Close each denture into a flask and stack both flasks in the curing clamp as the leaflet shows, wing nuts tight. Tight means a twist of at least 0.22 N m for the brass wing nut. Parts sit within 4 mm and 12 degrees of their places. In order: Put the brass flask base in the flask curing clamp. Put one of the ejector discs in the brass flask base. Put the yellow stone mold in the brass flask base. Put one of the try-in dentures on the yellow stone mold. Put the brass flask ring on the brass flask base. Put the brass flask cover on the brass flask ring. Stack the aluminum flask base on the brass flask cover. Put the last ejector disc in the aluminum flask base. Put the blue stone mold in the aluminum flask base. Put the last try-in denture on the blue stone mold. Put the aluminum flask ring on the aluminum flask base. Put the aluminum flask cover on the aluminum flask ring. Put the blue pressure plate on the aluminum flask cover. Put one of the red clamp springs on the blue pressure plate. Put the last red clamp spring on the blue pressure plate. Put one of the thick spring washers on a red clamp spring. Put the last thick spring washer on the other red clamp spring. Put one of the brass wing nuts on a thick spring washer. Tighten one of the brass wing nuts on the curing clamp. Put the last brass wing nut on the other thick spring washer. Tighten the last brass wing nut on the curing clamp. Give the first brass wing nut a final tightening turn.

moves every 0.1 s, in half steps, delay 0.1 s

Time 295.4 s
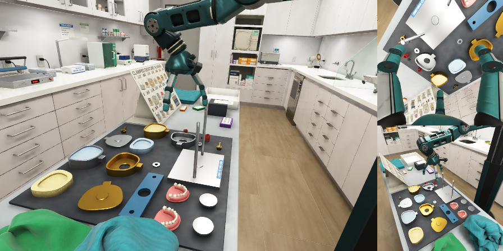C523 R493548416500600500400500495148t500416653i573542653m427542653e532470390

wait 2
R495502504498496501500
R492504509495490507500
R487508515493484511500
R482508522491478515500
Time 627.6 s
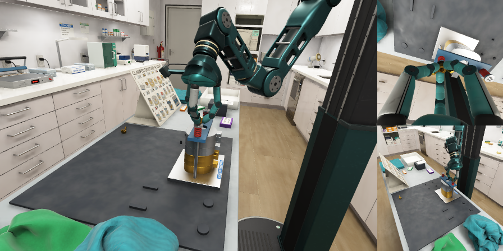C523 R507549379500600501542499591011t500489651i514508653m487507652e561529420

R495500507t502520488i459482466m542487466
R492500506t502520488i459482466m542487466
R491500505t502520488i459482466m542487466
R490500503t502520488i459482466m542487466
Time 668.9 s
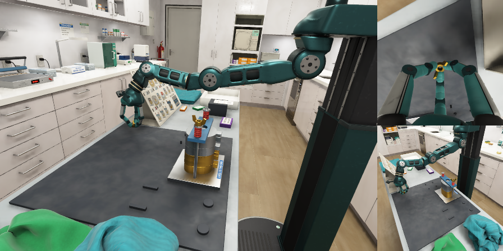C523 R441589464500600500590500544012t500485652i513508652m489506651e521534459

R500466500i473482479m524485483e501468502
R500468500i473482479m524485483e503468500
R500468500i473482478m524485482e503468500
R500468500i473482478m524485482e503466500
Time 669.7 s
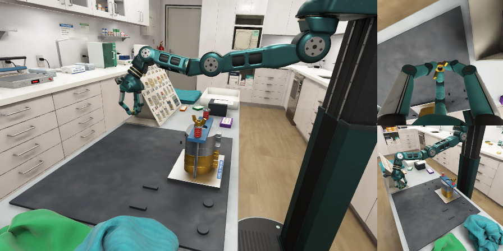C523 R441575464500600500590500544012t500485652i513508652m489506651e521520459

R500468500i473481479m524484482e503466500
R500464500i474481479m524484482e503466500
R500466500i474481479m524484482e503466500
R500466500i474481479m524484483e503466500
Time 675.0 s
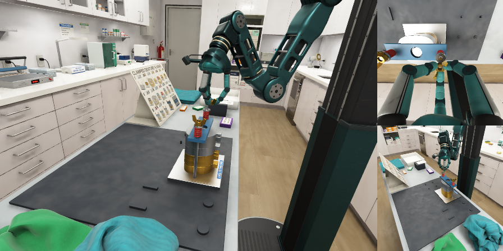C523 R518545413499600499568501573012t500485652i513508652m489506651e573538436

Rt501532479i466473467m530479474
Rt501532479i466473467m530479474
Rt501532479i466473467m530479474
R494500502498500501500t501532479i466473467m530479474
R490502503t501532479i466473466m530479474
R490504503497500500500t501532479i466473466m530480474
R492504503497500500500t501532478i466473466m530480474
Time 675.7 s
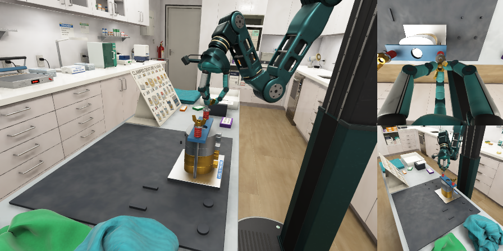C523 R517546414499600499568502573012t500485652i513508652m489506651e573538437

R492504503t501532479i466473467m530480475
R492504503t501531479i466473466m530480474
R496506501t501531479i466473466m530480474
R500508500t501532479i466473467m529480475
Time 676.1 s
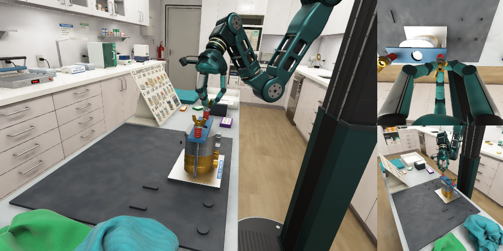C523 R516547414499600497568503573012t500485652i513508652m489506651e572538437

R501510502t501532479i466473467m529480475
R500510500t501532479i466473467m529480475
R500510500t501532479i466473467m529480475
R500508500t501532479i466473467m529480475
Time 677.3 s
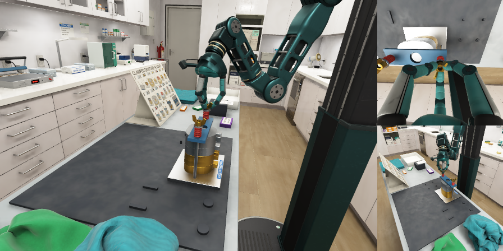C523 R516549414499600497569503573012t500485652i513508652m489506651e574539438

Rt501532479i467473467m529480475
Rt501532479i467473467m529480476
Rt501532479i467473467m529480476
R500502500499510498500t501532479i467472467m529480476
R500502500499524498500t501532479i467472467m529480476
R500502500500534500500t501532479i467472467m529480476
R500502500500536500500t501532479i467472467m528480476
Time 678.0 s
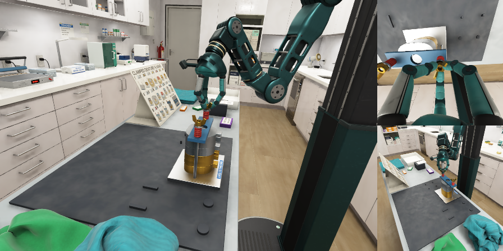C523 R516549414499600497576503565012t500485652i513508652m489506651e575539437

R500500500500526500500t501532479i467472467m528480476
R500494500500512500500t501532479i467472467m528480476
Rt501532479i467472467m528480476
Rt501532479i467472467m528480476
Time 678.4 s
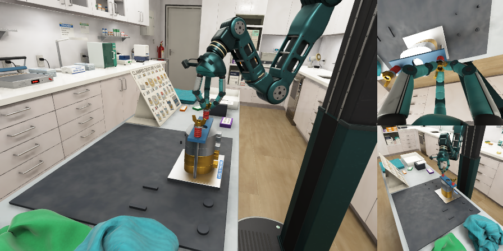C523 R515549414499600497585503553012t500485652i513508652m489506651e576539436

Rt501532479i467472467m528480476
Rt501532479i467472467m528480476
Rt501529481i467476470m526482479
R500498500t500514493i484487490m513491492
R500500500500498500500t500499500i500500501m500500501
R501502502t500499500i501500500m499500500
R501502502502498499500t500499500i501501500m499501500
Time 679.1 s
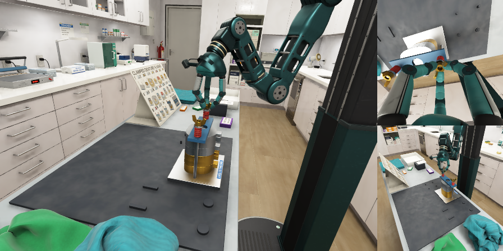C523 R516549414498600497585503553014t500484653i514508653m488507652e576539436

R501500502502498499500t500499499i501501499m499501499
R501498502502496499500t500498499i503502499m497502499
R504496502t500491499i509505499m490506499
R505494503502498499500t500484499i516509499m486508500
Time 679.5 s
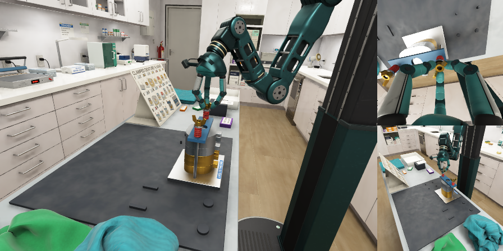C523 R516549415499600498584502555019t500481652i516509652m486508652e576539436

R505494503502498499500t500486500i513507500m486508501
R502496503502496499500t500492500i508504501
R504498502t500498501
R504500502
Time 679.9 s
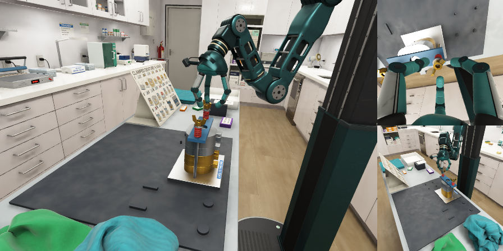C523 R517548415499600499582501557050t500466652i529517652m472516652e575539436

R505500503500498500500
R507500505502496499500
R501500517
R493500533
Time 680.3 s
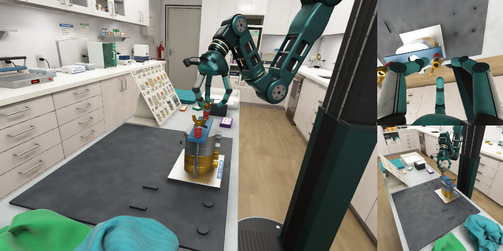C523 R518548416500600500581500558052t500465653i530517652m471517652e575539437

R499500541
R516500540
R534500527
R546500510
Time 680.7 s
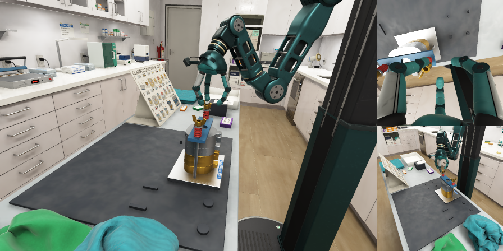C523 R518548423500600500581500558053t500464653i530517652m471517652e576539440

R545502490t500503499
R538502470t500504499
R518500458t500504499
R497500451t500503499
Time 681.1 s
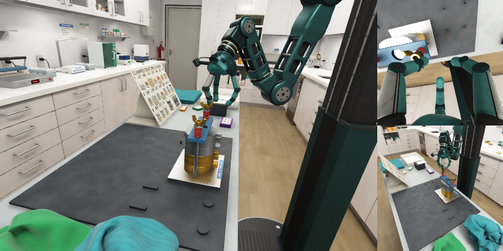C523 R527548422500600500581500558052t500465653i530517652m471517652e582541440

R475500459
R461502472
R453502496t500497501
R454502516t500496501
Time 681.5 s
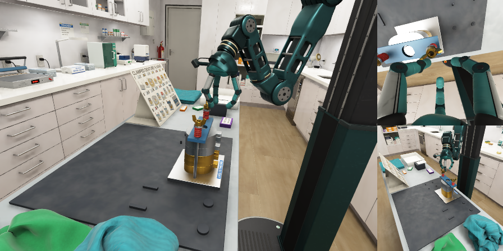C523 R524548415500600500581500558049t500470651i530517652m471517652e579540436

R469500535t500495501
R487500545t500496501
R510500545t500497501
R527500537t500500501
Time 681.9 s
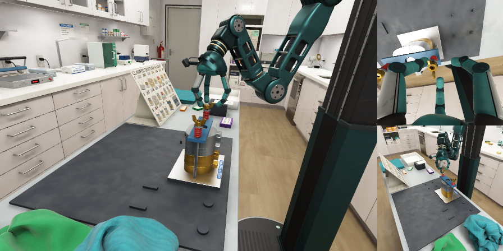C523 R517548420500600500581500559053t500464652i530517652m471517652e575539438

R540500519
R547500501t500504499
R541500481t500505499
R532502463t500506498
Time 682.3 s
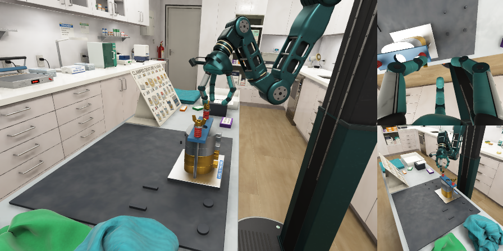C523 R523548425500600500581500558055t500461654i530517652m471517652e580541440

R517500464t500503499
R508500478
hold
hold
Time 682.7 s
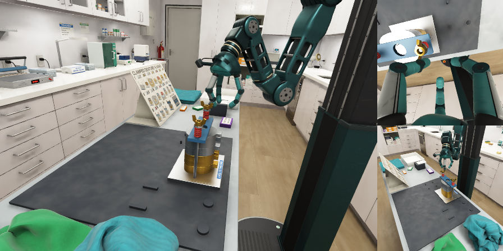C523 R528548419500600500581500558050t500468652i530517652m471517652e583541439

Rt500498501
hold
R490500487t500497501
R481502472
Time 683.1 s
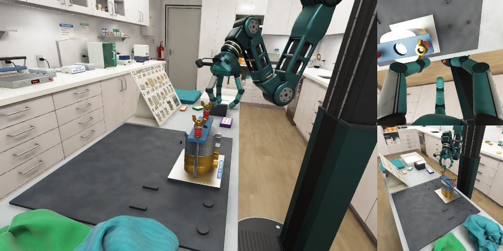C523 R528548419500600500581500558050t500468652i530517652m471517652e583541439

R467502470t500496501
R457502481
R454500503t500495501
R461500525
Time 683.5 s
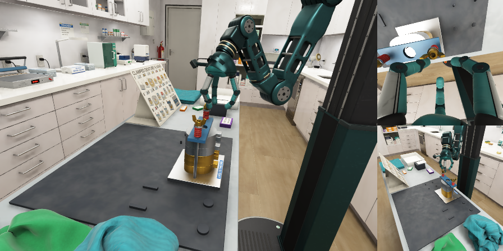C523 R522548414500600500581500559051t500467652i530517652m471517652e578540436

R476500541
R496500547
R518500542
R535500531t500502500
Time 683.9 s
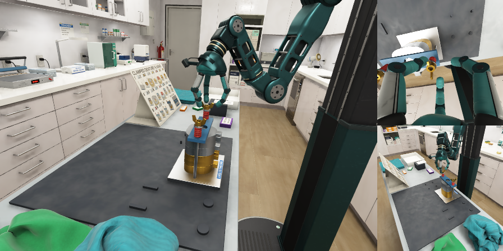C523 R517548421500600500581500559054t500462653i530517652m471517652e575539439

R544502511t500504499
R547502491t500505499
R537502473t500506499
R525500455t500506499
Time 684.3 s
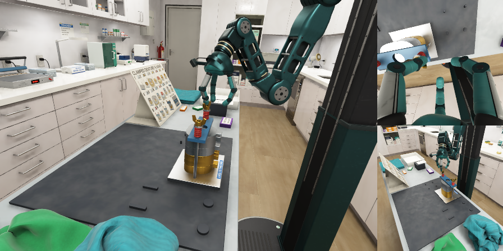C523 R524548425500600500582500558054t500462653i530517652m471517652e582541440

R502500450500498500500t500503499
R479500453
R462500471
R451502493t500496501
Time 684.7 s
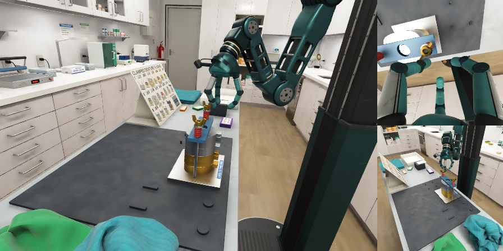C523 R526548416500600500581500558049t500470651i530517652m471517652e581541437

R454502516t500495501
R465500533t500495501
R488500543t500495501
R506500546
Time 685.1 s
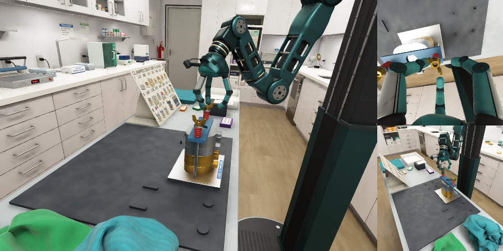C523 R517549417500600500581500559051t500466652i530517652m471517652e576539437

R525500539
R540500525t500502500
R547502504t500505500
R545502483t500507499
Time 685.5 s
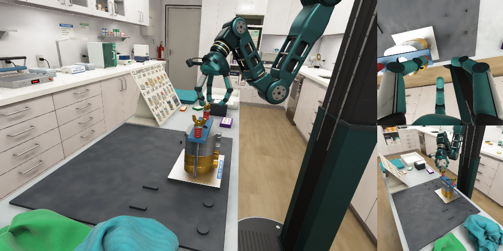C523 R521549424499600500581501559056t500459653i530517652m471517652e579540440

R533502464t500508499
R519502447t500507499
R495500448t500503499
R474500457
